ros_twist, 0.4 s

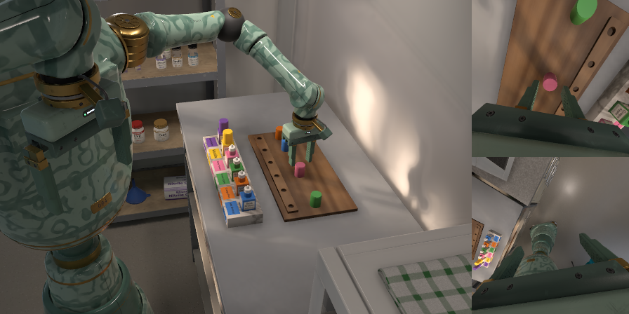R 408 -202 500, 0 0 -100, 0 -100 0, 110. L 387 531 68, 0 -1 -100, -58 -81 1, 44. Base. Camera 822 -502 879, -44 68 -59, 84 54 0

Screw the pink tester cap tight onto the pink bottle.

right_twist: {linear: {x: 0.000, y: 0.000, z: 0.000}, angular: {x: 0.00, y: 0.00, z: 0.00}}
right_gripper: {position: 0.110}
left_twist: {linear: {x: 0.001, y: 0.003, z: -0.047}, angular: {x: 0.00, y: 0.00, z: 0.00}}
left_gripper: {position: 0.044}
cmd_vel: {linear: {x: 0.000, y: 0.000}, angular: {z: 0.000}}
